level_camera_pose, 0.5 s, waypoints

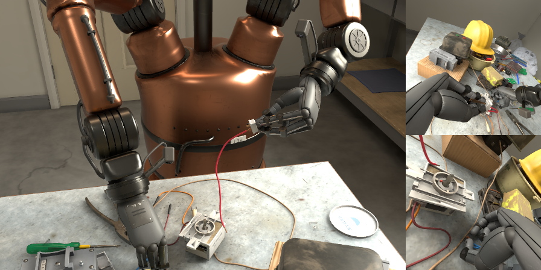R -78 519 477, 3 100 9, 42 7 -90, 2, tips 15 28 90, 15 51 91, 5 37 62, -8 34 55. L 98 338 601, -91 40 -11, -23 -24 94, 0, tips 13 -33 104, 20 -42 106, 6 -42 105, -8 -36 48. Camera 519, 0 51 86, 100 0 0
R481630369503600509542507410002t500500500i500500500m500500500r500500500 L524584400409540489477476594000t500500500i500500500m500500500r500500500

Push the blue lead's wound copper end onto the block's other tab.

R481630369503600509542507410000t500505500i500496500 L525584400t501493498i500501499m499504498
